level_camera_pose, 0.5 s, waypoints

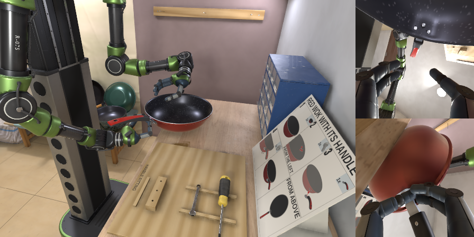R -115 498 871, 73 -40 56, -68 -54 50, 0, tips 0 -7 130, 12 1 128, -12 9 131. L -61 384 889, -69 37 -62, 71 16 -69, 56, tips 0 37 145, 12 -35 146, -12 -35 146. Base. Camera 1439, 1 49 87, 100 -2 0
R471624468573460556432446550000t500500500i500500500m500500500 L485596472431537438571516431056t500500500i500500500m500500500 B500500500

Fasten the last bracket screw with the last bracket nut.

Rt500507495i500499499m500490494 L485596472431537438571516431126t500538500i500461500m500461500
